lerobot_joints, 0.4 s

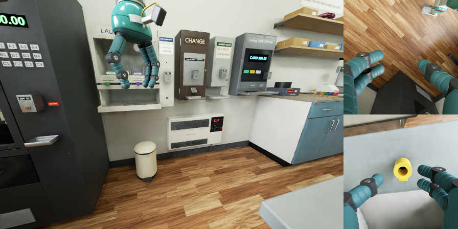R joints 102 100 -108 95 106 -73 -137, 397 -519 74, 0 -1 -100, -83 55 -1, 49, tips 0 -34 146, 12 32 146, -12 32 147. L joints 88 103 -61 128 -67 92 -121, 311 337 185, 1 -1 -100, -98 -20 0, 50, tips 0 34 146, 12 -33 147, -12 -32 146. Torso joints 483. Base. Camera 172 68 186, 66 70 -28, 73 -68 0
{"right_j1.pos": 101.7, "right_j2.pos": 100.2, "right_j3.pos": -107.7, "right_j4.pos": 95.0, "right_j5.pos": 106.0, "right_j6.pos": -72.8, "right_j7.pos": -136.6, "right_grip.pos": 39, "right_thumb_x.pos": 0.0, "right_thumb_y.pos": -33.9, "right_thumb_z.pos": 145.7, "right_index_x.pos": 11.5, "right_index_y.pos": 32.3, "right_index_z.pos": 146.3, "right_middle_x.pos": -11.5, "right_middle_y.pos": 32.5, "right_middle_z.pos": 146.6, "left_j1.pos": 87.7, "left_j2.pos": 103.4, "left_j3.pos": -61.2, "left_j4.pos": 128.2, "left_j5.pos": -66.5, "left_j6.pos": 92.2, "left_j7.pos": -121.1, "left_grip.pos": 39, "left_thumb_x.pos": 0.0, "left_thumb_y.pos": 34.1, "left_thumb_z.pos": 145.9, "left_index_x.pos": 11.5, "left_index_y.pos": -32.9, "left_index_z.pos": 147.0, "left_middle_x.pos": -11.5, "left_middle_y.pos": -32.3, "left_middle_z.pos": 146.1, "t1.pos": 483.5, "forward.pos": 0.0, "left.pos": 0.0, "turn_left.pos": 0.0}

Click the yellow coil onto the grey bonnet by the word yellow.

{"right_j1.pos": 97.4, "right_j2.pos": 98.0, "right_j3.pos": -108.7, "right_j4.pos": 95.3, "right_j5.pos": 105.2, "right_j6.pos": -67.1, "right_j7.pos": -133.6, "right_grip.pos": 33, "right_thumb_x.pos": 0.0, "right_thumb_y.pos": -28.4, "right_thumb_z.pos": 144.7, "right_index_x.pos": 11.5, "right_index_y.pos": 28.3, "right_index_z.pos": 146.3, "right_middle_x.pos": -11.5, "right_middle_y.pos": 28.0, "right_middle_z.pos": 146.1, "left_j1.pos": 87.7, "left_j2.pos": 103.5, "left_j3.pos": -61.2, "left_j4.pos": 128.2, "left_j5.pos": -66.5, "left_j6.pos": 92.2, "left_j7.pos": -121.1, "left_grip.pos": 39, "left_thumb_x.pos": 0.0, "left_thumb_y.pos": 34.0, "left_thumb_z.pos": 146.0, "left_index_x.pos": 11.5, "left_index_y.pos": -33.2, "left_index_z.pos": 147.0, "left_middle_x.pos": -11.5, "left_middle_y.pos": -32.5, "left_middle_z.pos": 146.1, "t1.pos": 483.5, "forward.pos": 0.0, "left.pos": 0.1, "turn_left.pos": 0.0}
